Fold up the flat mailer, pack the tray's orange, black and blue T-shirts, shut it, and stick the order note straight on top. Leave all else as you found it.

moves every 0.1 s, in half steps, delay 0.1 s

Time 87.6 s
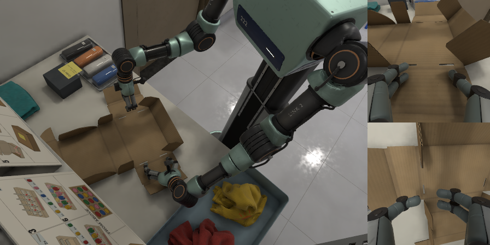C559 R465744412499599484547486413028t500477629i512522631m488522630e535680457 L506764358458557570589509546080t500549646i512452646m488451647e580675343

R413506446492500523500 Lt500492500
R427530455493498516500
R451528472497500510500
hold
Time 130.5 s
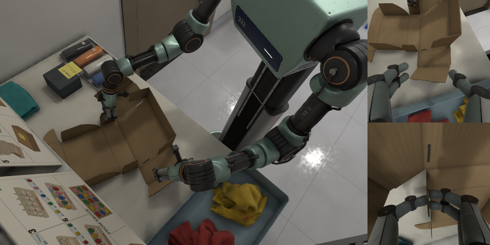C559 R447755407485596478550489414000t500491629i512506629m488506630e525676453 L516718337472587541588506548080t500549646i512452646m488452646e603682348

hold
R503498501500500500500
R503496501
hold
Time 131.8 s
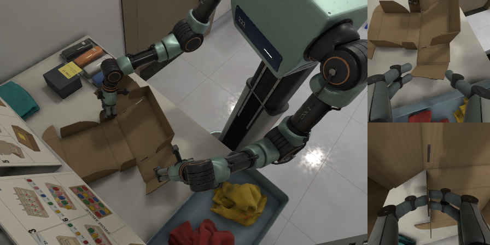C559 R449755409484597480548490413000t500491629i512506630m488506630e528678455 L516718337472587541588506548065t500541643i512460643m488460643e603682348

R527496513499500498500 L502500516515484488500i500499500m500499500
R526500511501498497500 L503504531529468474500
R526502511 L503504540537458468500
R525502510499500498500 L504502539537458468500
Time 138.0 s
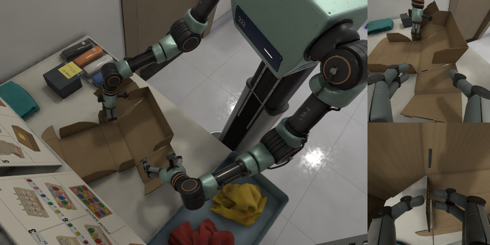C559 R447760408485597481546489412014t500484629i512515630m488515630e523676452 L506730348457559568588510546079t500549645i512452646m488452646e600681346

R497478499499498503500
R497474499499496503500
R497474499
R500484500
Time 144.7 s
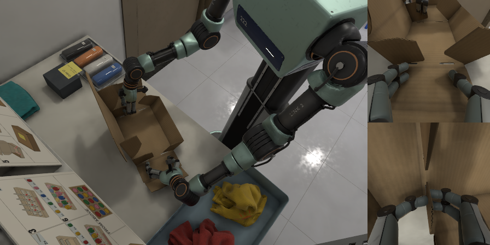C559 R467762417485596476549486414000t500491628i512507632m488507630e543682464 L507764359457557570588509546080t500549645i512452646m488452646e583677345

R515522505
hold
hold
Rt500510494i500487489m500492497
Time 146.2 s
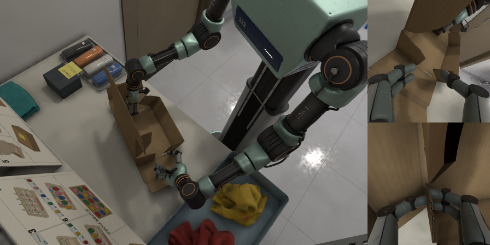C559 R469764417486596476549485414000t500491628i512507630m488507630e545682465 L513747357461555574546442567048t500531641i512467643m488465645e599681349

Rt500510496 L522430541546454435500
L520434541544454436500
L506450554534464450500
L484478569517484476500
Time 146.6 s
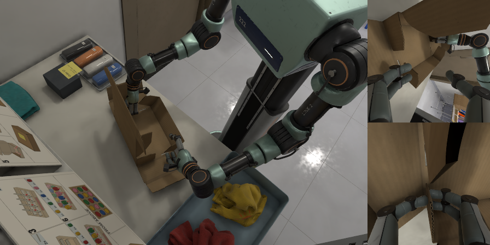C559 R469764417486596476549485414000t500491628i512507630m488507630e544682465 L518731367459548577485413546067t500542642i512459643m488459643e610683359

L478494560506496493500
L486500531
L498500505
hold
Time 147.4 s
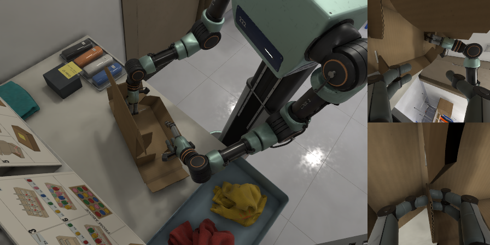C559 R469764417486596476549485414000t500491629i512507630m488507630e544682465 L514730376458547578478412541067t500543642i512459643m488458643e607682365

L508518499500498500500
L510520498
L510518498
L502512499
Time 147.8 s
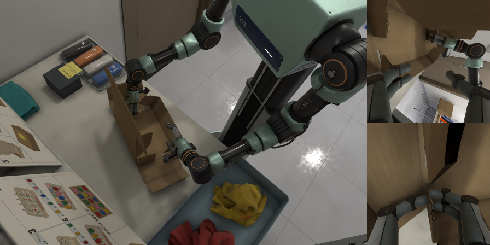C559 R469764417486596476549485414000t500491629i512507630m488507630e544682465 L515733376458547578478412541067t500543642i512459643m488458643e608682364

L493506498
L489504498
L488504496
L488504496
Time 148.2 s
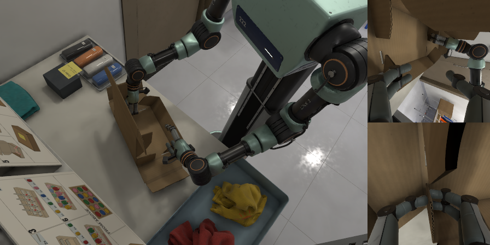C559 R469764417486596476549485414000t500491629i512507630m488507630e544682465 L514735375458547578478412541067t500543642i512459643m488459643e606682364

L486506497
L481506496m500498501
L481508496
L484508498m500497501
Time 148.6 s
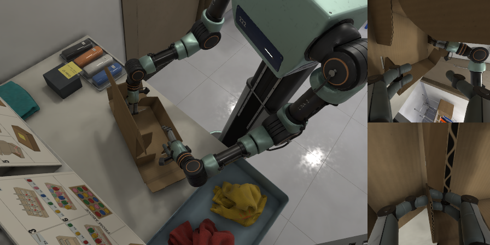C559 R469764417486596476549485414000t500491629i512507630m488507630e544682465 L510736374458547578478412541066t500543642i512459643m488460643e602682362

L486508497
L486508497m500496500
L485510495m500495500
L486510497
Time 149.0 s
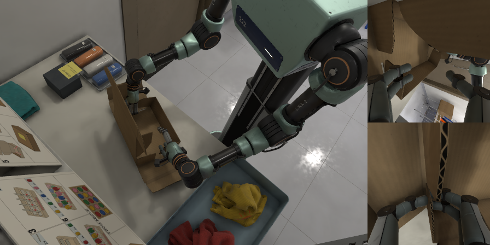C559 R469764417486596476549485414000t500491629i512507630m488507630e544682465 L507738373458547578478412541066t500543642i512459643m488461644e599682360

L487512494m500494500
Rt500509496i500487489 L488512496m500494500
L488512496m500493500
L490510497
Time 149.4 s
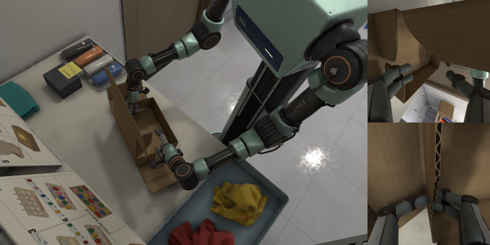C559 R469764417486596476549485414000t500491629i512507630m488507630e544682465 L504740372458547578478412541066t500543642i512459643m488460643e594681358

L490510497m500493500
L492510497
L492512497
L497512497m500494500
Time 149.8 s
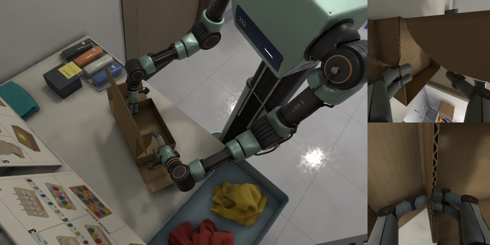C559 R469764417486596476549485414000t500491629i512507630m488507630e544682465 L501742371458547578478412541067t500543642i512459643m488459643e591681356

L500510500
L503512501
L503514501m500492501
Lm500490501
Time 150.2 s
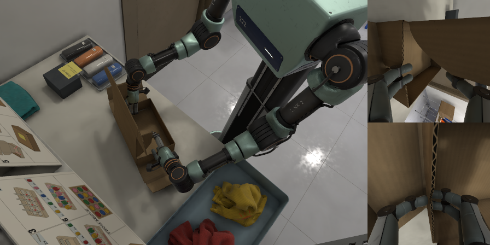C559 R469764417486596476549486414000t500491629i512507630m488507630e544682465 L501743371458547578478412541063t500543642i512462643m488462643e590680355

Li500494501m500488501
Li500492501m500486501
Li500491501m500485501
Li500490501m500484501
Li500489501m500483501
Rt500506497i500490492m500494497 Li500489501m500482501
Rt500502499i500497498m500498499 Li500488501
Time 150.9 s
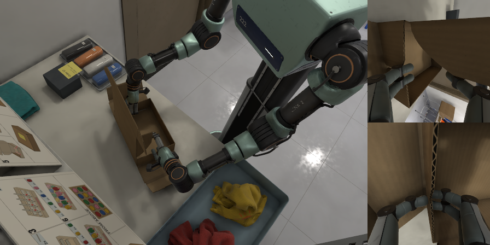C559 R469764417486596476549485414000t500491629i512507630m488507630e544682465 L501744371458548577477412542063t500543642i512462643m488462644e590680355

Rt500499500i500501500m500501500 Li500488500m500481500
Rt500498500i500502500m500502500 Li500487500
Rt500496500i500504500m500504500 Lm500481499
Rt500495500i500506500m500505500 Li500487500m500480499
Rt500491501i500510500m500510500 Li500486500
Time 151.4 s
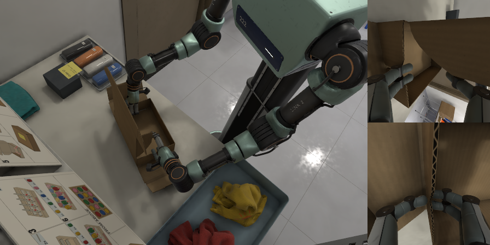C559 R469764417486596476549485414003t500489629i512509631m488509630e544682465 L501743371458548577477412542064t500543642i512461644m488461644e590680356

Lm500480499
Rt500494501 Li500486500m500480499
Rt500496501 Lm500480499
Rt500497500 Lm500479499
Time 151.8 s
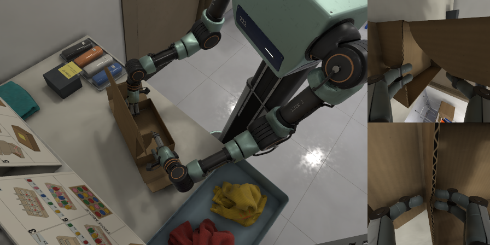C559 R469764418486596475549485414021t500480630i512518631m488518630e544682465 L501743371458548577477412542065t500543642i512460644m488460644e590680356

Li500486500
hold
Li500485499
R503492501497502499500 Lm500479499
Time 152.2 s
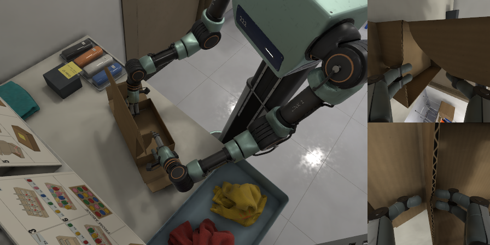C559 R469764418486596475549485414023t500478629i512519631m488519631e544682465 L501743371458548577477412542066t500543642i512460644m488460644e590680356

R514460508491510499500t500500501
R526428511484520498500t500501500 Lm500479498
R537412501480524497500t500502500 Lm500478498
R539414485478526498500t500501500i500501500m500501500
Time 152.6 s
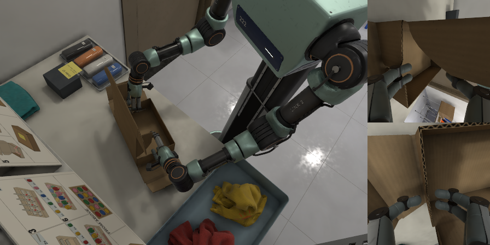C559 R474752419484593468539476411023t500479630i512519631m488519631e552682473 L501743371458548577477412542067t500543642i512459643m488459643e590680356

R537420473479528495500 Li500485500
R533430464477534490500 Li500486500
R524440463471546479500
R515452466464554469500
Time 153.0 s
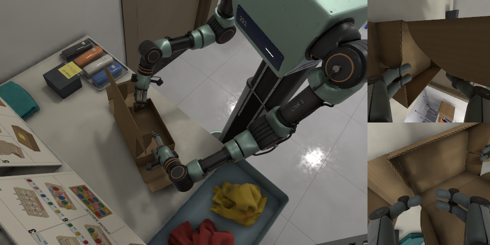C559 R481737412481588457512458410023t500479630i512520631m488520631e561682475 L501743371458547577477412542067t500543642i512458643m488458643e590680356

R508458471463558465500 Lm500479499
R506460470463560465500
R506462466463560465500
R501466459464560462500
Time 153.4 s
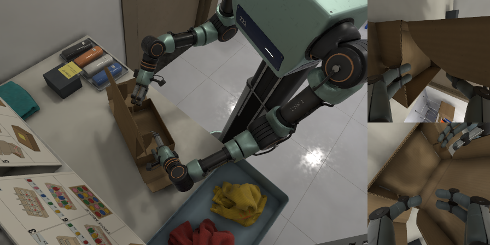C559 R483728406480579442464440429023t500479630i512520631m488520631e563681477 L501743371458548577477412542067t500543642i512458643m488458643e590680356

R488474447465560460500 Li500487500
R473482442468552463500
R459488449481530477500 Lm500480499
R446490461493512492500
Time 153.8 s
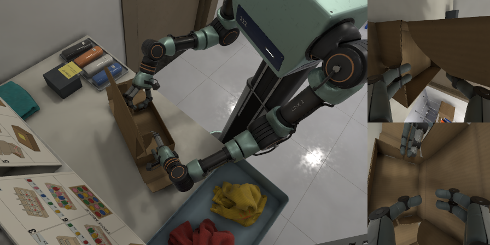C559 R480724396477572434430441460023t500479630i512520631m488520631e563682472 L501743371458547577477412542068t500543642i512458643m488458643e590680356

R442490467
R443492469
R446496472
R449502473 Li500487500
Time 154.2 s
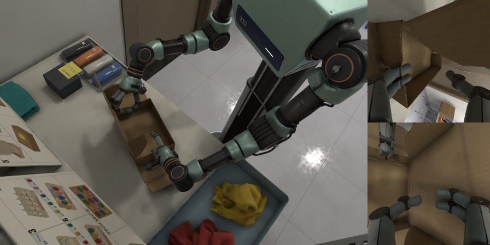C559 R467722388477571434429441462023t500479630i512520631m488518630e550683463 L500743371458548577477412542067t500543642i512459643m488458644e590680356

R452508476m500502501
R452510476m500503501 Lm500482499
R457514478 Li500485500
R462516480
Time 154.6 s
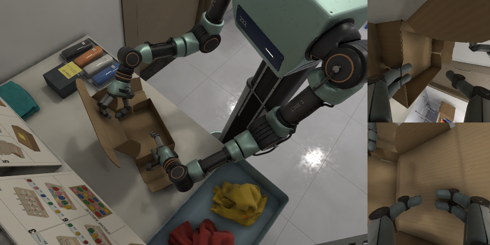C559 R457724384477571434429441462023t500479630i512520631m488519630e541681459 L500743371458548577478412542067t500543642i512460643m488457644e590680356

R467518481m500503502 Li500484500m500483499
R469518482
R480510488m500503501
R500500500 Li500483500m500484499
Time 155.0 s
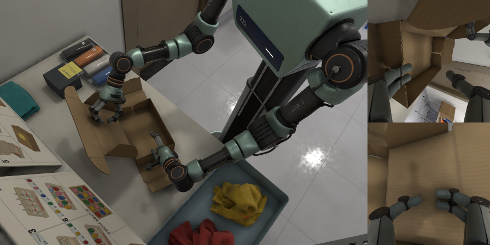C559 R452727380476571434429441462023t500479630i512520631m488519631e536680456 L500743371458548577478412542067t500543642i512460644m488457644e590680356

R538486520
R573474538501500497500t500495500i500505500m500508501
R589470552500500494500t500489500i500511500m500515500 Li500482500m500484499
R589474558500502489500m500515500
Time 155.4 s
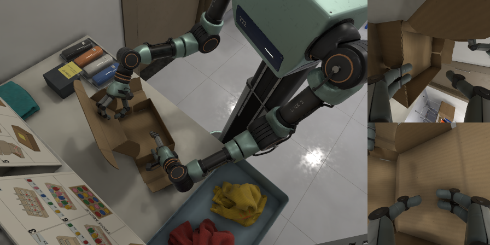C559 R464722387477572434428442462033t500475630i512524631m488527631e547682462 L500743371458548577477412542067t500543642i512460644m488458644e590680356

R584482562499504481500m500509499 Li500482499
R582488567499506475500m500500499 Li500482499m500485499
R572492575497508471500m500496500
R553494582499510468500m500496500 Li500481499
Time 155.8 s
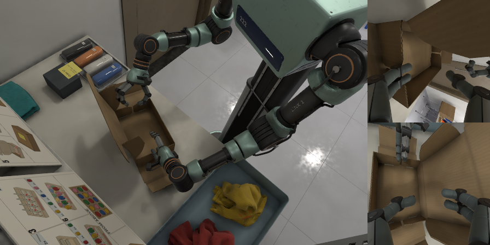C559 R481719402486574435418454466047t500468630i512530631m488534631e557681479 L501743371458548577478412542067t500543642i512460644m488458643e590680356

R516498590501514463500
R480502593501516459500 Lm500486499
R456506596501518459500
R442510593500520461500
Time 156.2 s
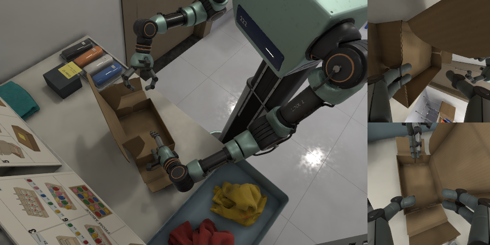C559 R480720422499577436405479476046t500468630i512530631m488532631e545672503 L501743371458548577478412542067t500543642i512459644m488458643e590680356

R434518584502518467500 Li500481498
R428526569503514473500
R420538554502510478500
R416546543502508484500
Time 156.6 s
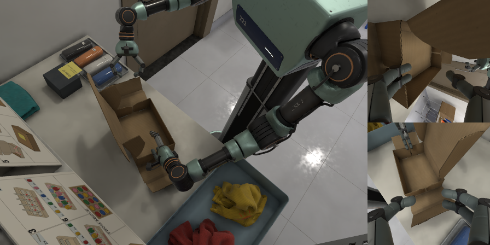C559 R465725437509577437401500487046t500468630i512530631m488532631e531667506 L501743371458548577477412542067t500543642i512458643m488458643e590680356

R416548537503508486500 Lm500486500
R425544533503506486500 Li500482499
R452530521
R481512507501502497500
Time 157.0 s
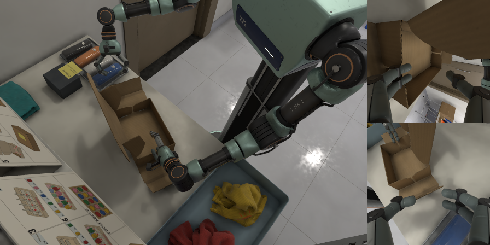C559 R450733444513576436401509490046t500468630i512531631m488532631e519667497 L501743371458548577477412542067t500543642i512459643m488459643e590680356

hold
R502498499
hold
Li500481500
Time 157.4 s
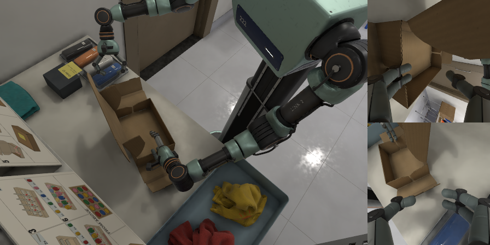C559 R450734444513576437401509491046t500468630i512531631m488532631e517667495 L500743371458548577477412542067t500543642i512459643m488459643e590680356

R499500496
R497500497
hold
R499500496
hold
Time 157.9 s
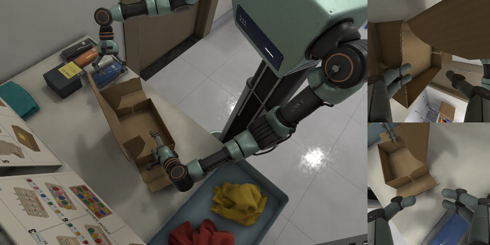C559 R449734444513576437401509491046t500468630i512531631m488532631e516667494 L501743371458548577477412542067t500543642i512458644m488459643e590680356

hold
R499522496
R499546496 Lm500485501
R500556496
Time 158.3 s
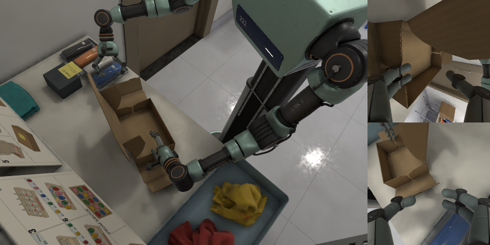C559 R449738444513576437401510491046t500468630i512531631m488532631e515667491 L501743371458548577477412542067t500543642i512458644m488459643e590680356

R500556496503500501500
R500556496 Lm500485500
R500552494 Li500482499
R509540479 Lm500485499
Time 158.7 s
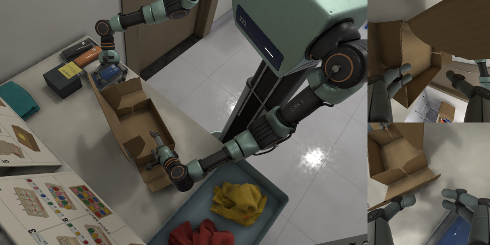C559 R449750444513577437401509491046t500468630i512531631m488532631e511667484 L501743371458548577477412542067t500543642i512458644m488459644e590680356

R517522466500502500500
R522504463499510492500
R520492469498522484500
R519484471497528480500 Lm500484499
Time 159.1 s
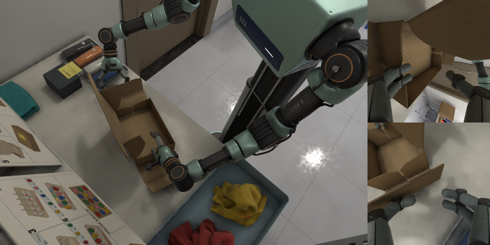C559 R453752437512575435401515498046t500468630i512531631m488532631e515670482 L501743371458548577477412542067t500543642i512458644m488459644e590680356

R519484471496528478500
R517484472494528479500
R517484472494528479500
R519484471496528478500t500499500 Li500483500
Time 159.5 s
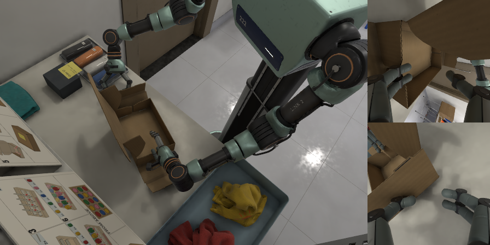C559 R457749432510571431406530518046t500468630i512531631m488532631e521673485 L501743371458548577477412542067t500543642i512458644m488459644e590680356

R519486471496528478500
R521492471497528482500 Lm500483499
R523498470501528485500 Li500483499
R524502467503528486500
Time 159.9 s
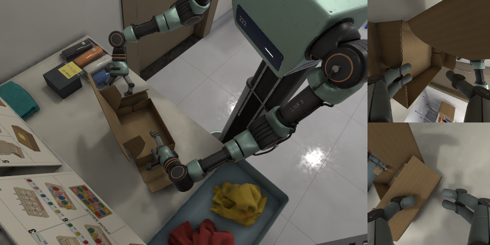C559 R461747426505570428417543535046t500468630i512531631m488532631e529675487 L500743371458548577477412542067t500543642i512459644m488459644e590680356

R522502468501526487500
R515502477501518491500t500499500 Lm500483498
Rt500499500
Li500482499
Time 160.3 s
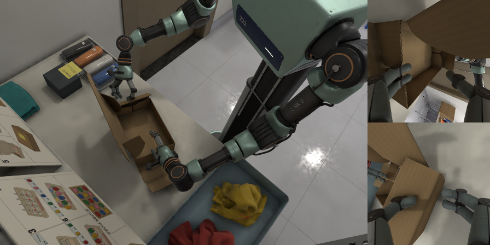C559 R464747422501570428425548546045t500469628i512531631m488532631e534677487 L500743371458548577478412542067t500543642i512459644m488458643e590680356

Rt500498501
Lm500485500
R503504492501502502500
R509508484503506503500t500498502
R513512478505510502500t500498502 Lm500486500
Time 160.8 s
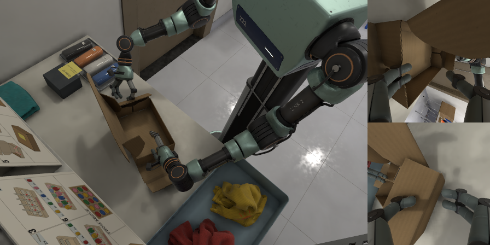C559 R465747422499570428425547547045t500469628i512531631m488532631e535677487 L500743371458548577477412542067t500543642i512459644m488457643e590680356

R514514475505512502500t500498502
R513516478506512504500 Li500482498
R510518481507510508500
R506514487507506508500 Lm500487501
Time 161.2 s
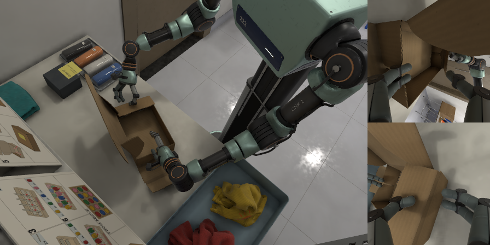C559 R467750418492572431429544554047t500467630i512531631m488532631e541679484 L500743371458548577478412542067t500543642i512459643m488457643e590680356

Li500481499
Rt500500501
Lm500488500
Li500480499
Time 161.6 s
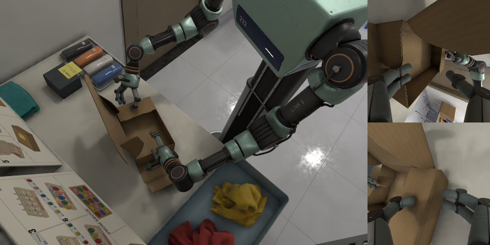C559 R468751417489573433429541557047t500467630i512531631m488532631e543679484 L500743371458548577478412542067t500543642i512459643m488457644e590680356

Rt500501501
hold
Lm500489500
hold
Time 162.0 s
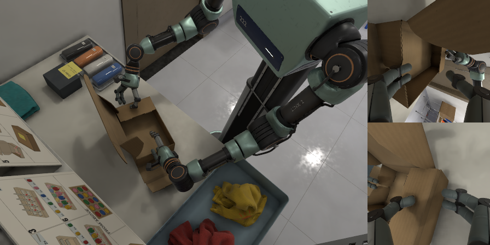C559 R468751417489573433429541557047t500467630i512531631m488532631e543679484 L500743371458548577478412542067t500543642i512459643m488457644e590680356

hold
R499508498503502503500 Li500479500
R499512498506504504500i500499500m500499500 L504512500
R504516499507506508500t500504500i500495500m500495500 Lm500490500
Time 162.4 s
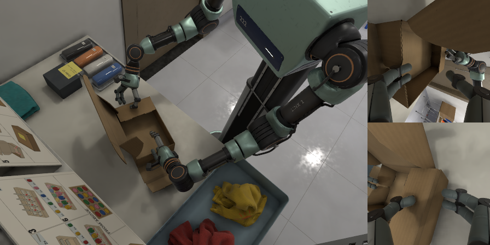C559 R468751417488574433429540557047t500467630i512531631m488532631e543680484 L500743371458548577478412542067t500543642i512459643m488457644e590680356

R510516498507508512500t500499500 L504512500
R517516500504510516500i500495500m500495500
R519514499505510518500t500502500i500500499m500500499 Lm500492500
R515510499503508514500t500506498i500498499m500499499 Li500482498
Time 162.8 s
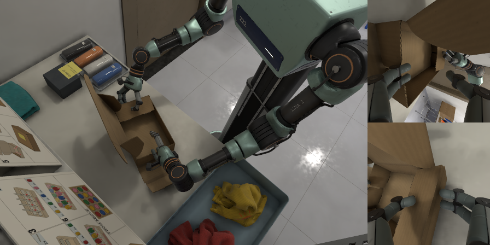C559 R469753416479575437430533563042t500467630i512526631m488527631e549680483 L501742371458548577477412542069t500543642i512457644m488457644e590680356

R508506499503504507500 Lm500492499
Ri500496499m500498500 Li500483498
Rt500503500i500495499 Li500484498
Rt500503500 L504512500m500492500
